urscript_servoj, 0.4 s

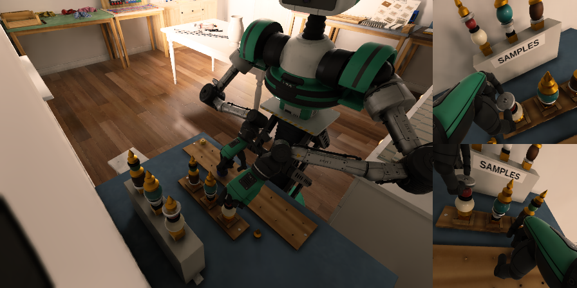R joints 39 26 -73 123 0 -99 101, 384 11 76, 13 23 -97, 92 -39 3, 22, tips 16 21 106, 17 73 107, 6 43 74, -10 40 66, -21 39 60. L joints 59 55 -69 117 40 -61 71, 497 110 131, 3 -27 -96, -100 1 -3, 22, tips 17 -21 107, 17 -72 108, 6 -45 63, -10 -43 56, -22 -42 51. Torso joints 295. Base. Camera 797 381 702, -50 -56 -66, -75 66 1
servoj([0.6767, 0.4519, -1.2663, 2.1470, 0.0066, -1.7345, 1.7671]) # right
rq_move(196) # right
set_thumb([0.016, 0.021, 0.106]) # right
set_index([0.017, 0.073, 0.107]) # right
set_middle([0.006, 0.043, 0.074]) # right
set_ring([-0.010, 0.040, 0.066]) # right
set_little([-0.021, 0.039, 0.060]) # right
servoj([1.0301, 0.9527, -1.2007, 2.0497, 0.6963, -1.0610, 1.2326]) # left
rq_move(197) # left
set_thumb([0.017, -0.021, 0.107]) # left
set_index([0.017, -0.072, 0.108]) # left
set_middle([0.006, -0.045, 0.063]) # left
set_ring([-0.010, -0.043, 0.056]) # left
set_little([-0.022, -0.042, 0.051]) # left
set_torso([0.295])
set_base([0.000, 0.000, 0.0000])

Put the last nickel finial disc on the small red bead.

set_ring([-0.010, 0.040, 0.065]) # right
servoj([1.0137, 0.9482, -1.2080, 2.0381, 0.6762, -1.0444, 1.2366]) # left
rq_move(192) # left
set_thumb([0.017, -0.019, 0.107]) # left
set_index([0.017, -0.073, 0.108]) # left
set_middle([0.006, -0.045, 0.062]) # left
set_ring([-0.010, -0.044, 0.056]) # left
set_little([-0.021, -0.041, 0.052]) # left
set_base([0.000, 0.000, -0.0004])
